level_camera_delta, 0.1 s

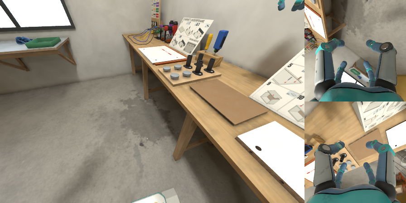R 490 -11 462, 3 100 0, -82 2 -57, 69, tips 0 -41 123, 41 0 123, 0 41 123, -41 0 123. L -386 -45 192, 10 82 56, 12 55 -82, 70, tips 0 42 123, 41 0 123, 0 -42 123, -42 0 123. Base. Head -15 42. Camera 323, 0 67 74, 100 0 0

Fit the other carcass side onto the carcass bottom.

R500501502500500500501t500500500i501500500m500501500r500500500 L500501502500500500501t500500500i500500500m500500500r500500500 B473500502 E501500
